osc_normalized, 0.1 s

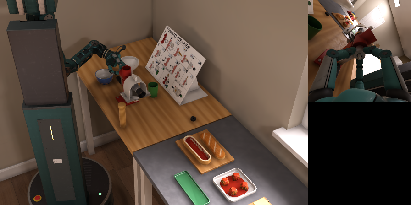R 146 -368 1030, -92 -39 -4, -37 83 41, 20, tips 0 -18 152, 16 9 152, -16 9 151. Base. Camera -1753 -384 2335, 77 -7 -63, -9 -100 0

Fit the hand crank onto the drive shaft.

[0.000, 0.000, 0.000, 0.000, 0.000, 0.000, 0.93, 0.000, -0.025, 0.019, 0.031, 0.018, 0.025, -0.031, 0.025, 0.031, 0.000, 0.000, 0.000]
